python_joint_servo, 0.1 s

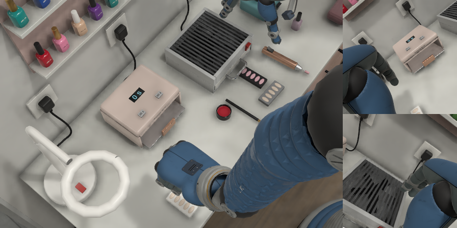R joints 126 -2 10 99 46 14 -44, 768 -167 929, 0 -1 -100, 100 0 0, 154, tips 26 -17 196, 37 167 199, 7 168 200, -22 168 194. L joints 137 9 -8 128 -16 31 -3, 602 351 941, 5 4 -100, -99 10 -4, 86, tips 27 4 198, 27 -145 200, 11 -70 120, -18 -64 107. Torso joints 328. Camera 368 609 1978, 33 -33 -88, -78 -63 -6
right.servo_j([2.202, -0.036, 0.178, 1.722, 0.808, 0.249, -0.767])
right.gripper.move(0.154)
right.move_thumb(0.026, -0.017, 0.196)
right.move_index(0.037, 0.167, 0.199)
right.move_middle(0.007, 0.168, 0.200)
right.move_ring(-0.022, 0.168, 0.194)
left.servo_j([2.393, 0.158, -0.139, 2.228, -0.273, 0.545, -0.044])
left.gripper.move(0.086)
left.move_thumb(0.027, 0.004, 0.198)
left.move_index(0.027, -0.145, 0.200)
left.move_middle(0.011, -0.070, 0.120)
left.move_ring(-0.018, -0.064, 0.107)
torso.move(0.328)

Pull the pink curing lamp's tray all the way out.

right.servo_j([2.202, 0.095, 0.163, 1.740, 0.707, 0.247, -0.791])
left.servo_j([2.326, 0.117, -0.130, 2.208, -0.343, 0.668, -0.131])
left.gripper.move(0.072)
left.move_thumb(0.027, -0.006, 0.198)
left.move_index(0.027, -0.133, 0.200)
